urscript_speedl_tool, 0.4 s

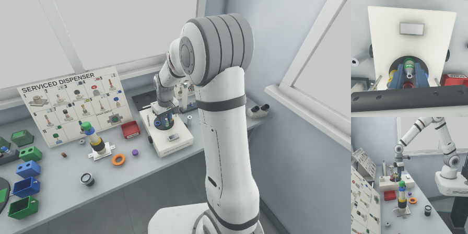R -44 574 522, 0 100 0, -82 0 -57, 22. Base. Camera 1525, 0 72 69, 100 0 0

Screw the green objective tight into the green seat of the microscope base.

speedl(in_tool([0.000, 0.000, 0.000, 0.01, 0.00, -1.93]), a=5)
rq_move(170)
set_base([0.000, 0.000, 0.000])
